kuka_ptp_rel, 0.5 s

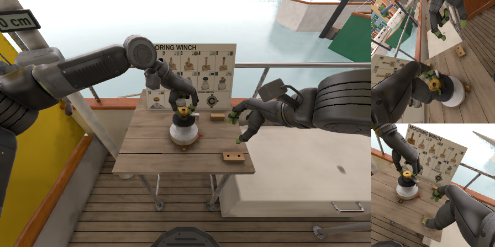R joints 110 64 -80 138 -104 73 -96, 408 -144 173, 0 34 -94, 100 1 0, 56, tips 15 11 124, 24 83 126, 6 82 125, -10 40 66, -22 40 59. L joints 106 29 -86 91 106 -62 -15, 517 7 150, 0 1 -100, -25 97 1, 27, tips 16 -25 124, 25 -67 125, 6 -66 125, -10 -41 59, -21 -41 53. Torso joints 189. Base. Head 0 38. Camera 156 -1 471, 68 0 -74, 0 -100 0

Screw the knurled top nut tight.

R: PTP_REL {A1 0.10, A2 -0.14, A3 0.05, A4 0.04, A5 0.03, A6 0.14, A7 0.15}
R: GRIP(56.7)
L: PTP_REL {A1 -4.43, A2 -15.09, A3 8.23, A4 -27.79, A5 13.35, A6 -32.16, A7 -54.53}
L: GRIP(12.2)
L: SET_thumb({thumb_x -1.3, thumb_y 6.8, thumb_z 3.5})
L: SET_index({index_x 0.2, index_y -3.5, index_z 1.9})
L: SET_middle({middle_x 0.2, middle_y -3.2, middle_z 2.1})
L: SET_ring({ring_x -0.9, ring_y -1.2, ring_z -1.3})
L: SET_little({little_x 0.2, little_y -0.8, little_z -1.1})
